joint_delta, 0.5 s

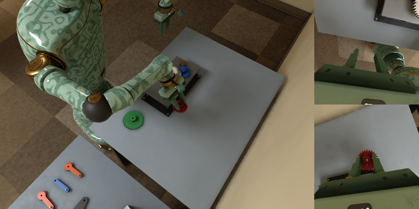R joints 115 26 -106 95 -140 97 -113, 614 -153 981, 48 -21 -85, -43 -90 -1, 32. L joints 123 60 -106 120 134 -106 67, 434 270 986, 0 0 -100, -41 -91 0, 46. Torso joints 265. Base. Camera 633 -598 1803, -13 45 -88, 97 26 -1

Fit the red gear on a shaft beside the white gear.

R515320509456516599613468 B500500500
